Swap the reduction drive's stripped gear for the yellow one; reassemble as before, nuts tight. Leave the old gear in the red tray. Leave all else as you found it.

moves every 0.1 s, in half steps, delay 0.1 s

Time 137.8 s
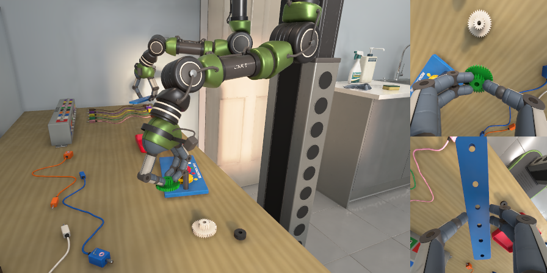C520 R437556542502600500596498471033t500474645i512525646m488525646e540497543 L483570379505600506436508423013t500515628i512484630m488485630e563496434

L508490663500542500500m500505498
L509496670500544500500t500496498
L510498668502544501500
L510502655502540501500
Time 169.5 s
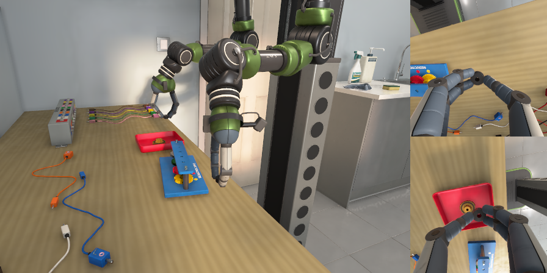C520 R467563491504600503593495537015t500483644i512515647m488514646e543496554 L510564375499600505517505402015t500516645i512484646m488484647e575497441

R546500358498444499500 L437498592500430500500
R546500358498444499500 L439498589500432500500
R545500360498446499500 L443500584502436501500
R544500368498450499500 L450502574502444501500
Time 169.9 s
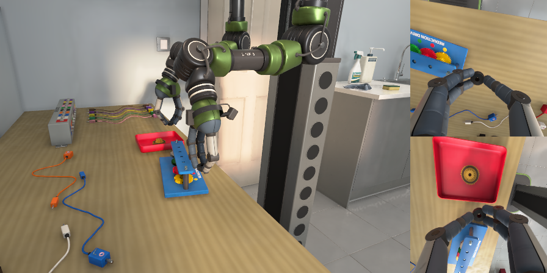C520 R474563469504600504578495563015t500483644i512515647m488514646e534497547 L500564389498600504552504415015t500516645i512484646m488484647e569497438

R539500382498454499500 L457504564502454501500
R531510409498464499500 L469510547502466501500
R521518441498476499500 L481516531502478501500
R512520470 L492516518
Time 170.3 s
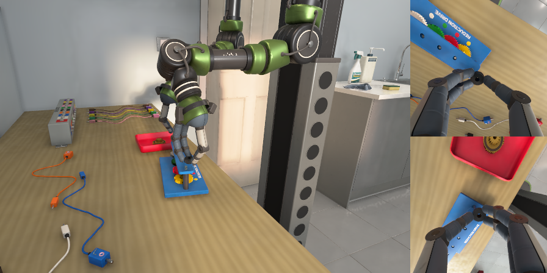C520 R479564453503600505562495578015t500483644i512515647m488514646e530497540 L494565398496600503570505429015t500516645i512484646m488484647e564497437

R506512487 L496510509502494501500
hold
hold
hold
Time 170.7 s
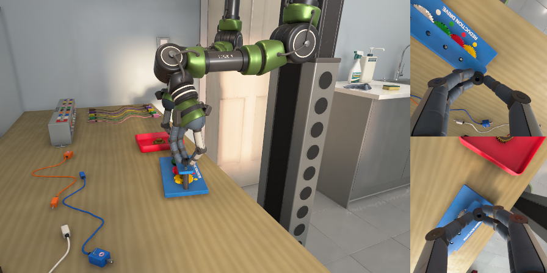C520 R481566449503600504558495581015t500483644i512515647m488514646e528497537 L492567400496600504574505433015t500516645i512484646m488484647e562496437

R501502503 L502500501
R501506503 L502504501
R503510503 L501508503
R501512503 L501510503
R501512503 L501512503t500486495i500513495m500514494
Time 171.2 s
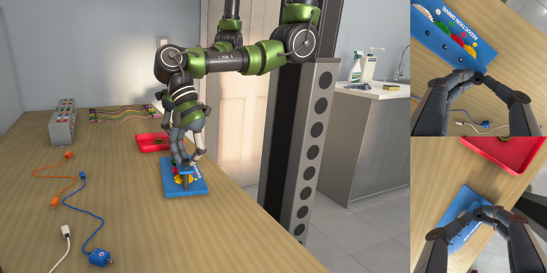C520 R481567449503600504558495581015t500483644i512515647m488514646e528497537 L492568400496600504574506433015t500516645i512484646m488484647e562496437

R501510503500506500500 L502510501500506500500
R499506502500538500500 L501508498500538500500
R497504501500576500500 L502502496500576500500
R495502502500612500500 L501500494498612499500
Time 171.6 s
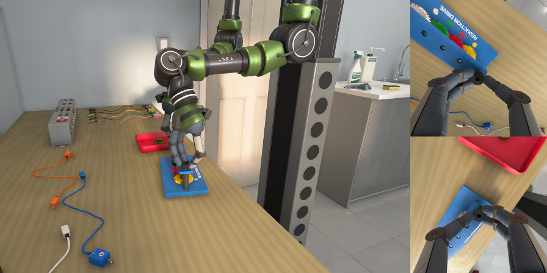C520 R481569449504600504565494576014t500483644i512514646m488514646e528497536 L492569400496600505567506426015t500516645i512484646m488485646e564496437

R494502504500636500500 L499500493497638501500
R493500506499652502500 L496500494497652501500
R495500506501660503500 L495500497497660501500
R499500506503658503500 L496500500497658501500
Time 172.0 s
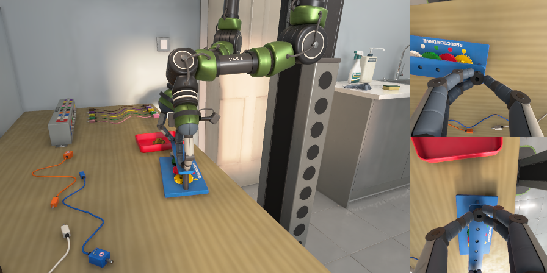C520 R481569449507600500599493515014t500483644i512514646m488515646e526496529 L492570400500600507503507400015t500516645i512483646m488484646e573497440

R502500505503652503500 L498500504497650503500
R503500503503634503500 L500498504497634503500
R503500503504594502500 L501498503497594503500
R503500503502554501500
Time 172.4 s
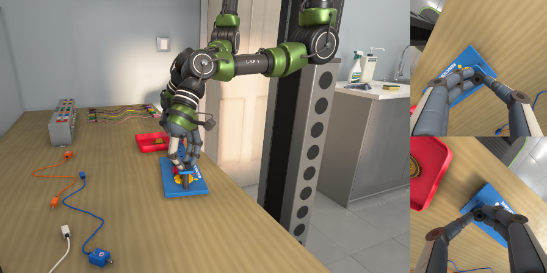C520 R481569449504600496580494441014t500483644i512515646m488515646e522494519 L491570400505600505431507428015t500516645i512484646m488485646e580497443

L502498501498522504500
hold
hold
hold
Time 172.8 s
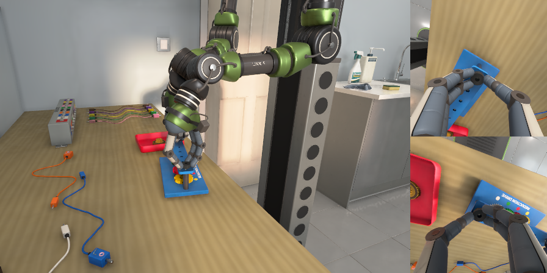C520 R481569449503600496570495429014t500483644i512515646m488515646e521493518 L491570400504600503421505439015t500516645i512484646m488485646e581497443

R501500503500498500500t500509497i500491497m500491497 L502500501500498500500t500490496i500510497m500510497
Rt500503499i500497499m500497499 Lt500497499i500503499m500503499
R501498503t500499500i500501500m500501500 L502498501t500501500i500499500m500499500
R502498501t500498500i500502500m500502500 L503498503500502500500t500502500i500498500m500498500
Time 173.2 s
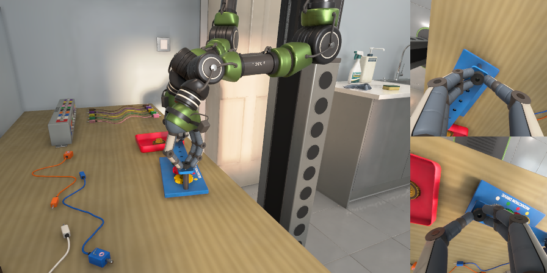C520 R481569449504600496571494429017t500482645i512516647m488516647e522493518 L491570400504600503421505438017t500517645i512483647m488484647e581497443

R512500497500488500500t500497500i500503500m500503500 L510500511t500503500i500497500m500497500
R525502494500476500500t500496500i500505500m500505500 L516502523t500504500i500496500m500496500
R534502498500466500500t500492500i500508500m500508500 L514502531t500507500i500494500m500493500
R537500506500460500500t500493500i500506500m500506500 L512502536t500506500
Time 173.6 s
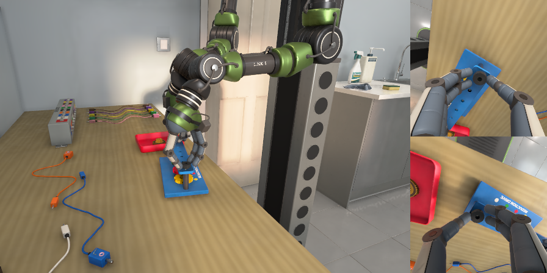C520 R483570449504600497577495436029t500474645i512521647m488521647e523494519 L492570402504600503421505439029t500525646i512479647m488479647e583497444

R538500509500458500500t500496500 L511500538
R538498509500458500500 L515498538t500499499
R540494503500458500500 L526494534t500497499
R541492497500458500500t500503500 L537494530t500495499
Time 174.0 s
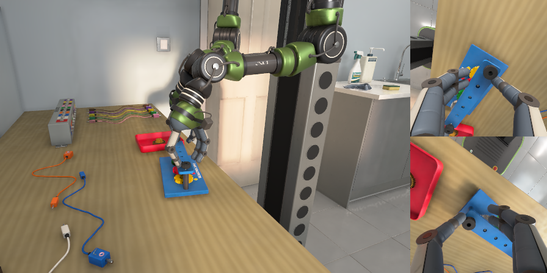C520 R488570450505600498588495452039t500468645i512524647m488524647e525495523 L493570407504600503421505439039t500531646i512476647m488475647e585496444

R538492485498458499500t500504500 L548494516t500493499
R529494471497458501500t500505500 L554496498t500493499
R511496466497458501500t500505500 L544498476t500495499
R492498465499458502500 L529500461t500499500
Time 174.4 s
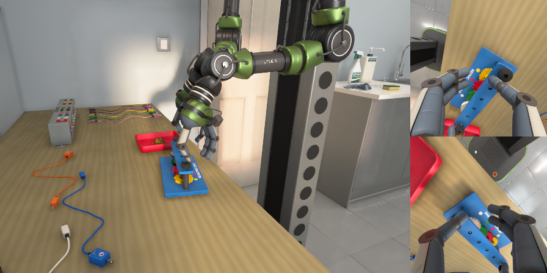C520 R493569448505600499596495473035t500472645i512524647m488525647e527496527 L500569409504600503420505440032t500525645i512476647m488475647e591495447

R474502479500458500500t500502500 L505502456
R464504492500458500500 L486504458t500501501
R462506506500458500500 L472504469
R466504517500458500500 L466502478t500501500
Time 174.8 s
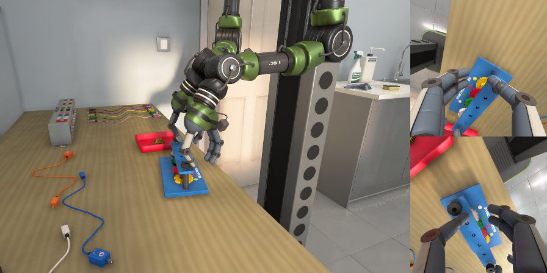C520 R489569444505600500600495498030t500477645i512524647m488525647e526496526 L501570402504600503421505439030t500522645i512476647m488475647e589496448

R470504526500460500500t500497501 L464502492t500504501
R474502532500460500500 L462500502t500505501
R478502538500460500500t500496501 L464498516
R483502545500460500500t500497500 L469498528500500500500t500503500
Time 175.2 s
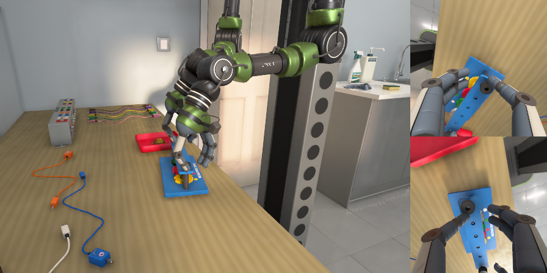C520 R485569447505600501598495521035t500473646i512524647m488525647e527496530 L496570400504600503421505439034t500527646i512476647m488475647e584497445

R492502547500460500500 L481498535500498500500
R501500545500460500500t500502499 L491498538500494500500t500499500
R507498541499458502500t500503499 L502496538500484500500t500497500
R514496535499458502500t500504499 L509496537500474500500
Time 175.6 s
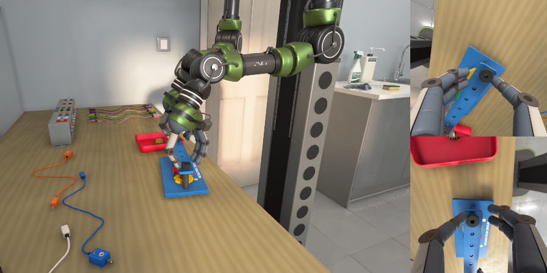C520 R483570454505600502591495542037t500471646i512524647m488525647e529497538 L493570406504600503423505437037t500530646i512476647m488475647e584497444

R522494532500458500500t500505499 L516496536500466500500t500495499
R530494530500458500500t500505499 L523494535500462500500t500494499
R536494521498458499500t500506499 L532496526500460500500t500493499
R539496507498458499500 L537496515500460500500t500496499
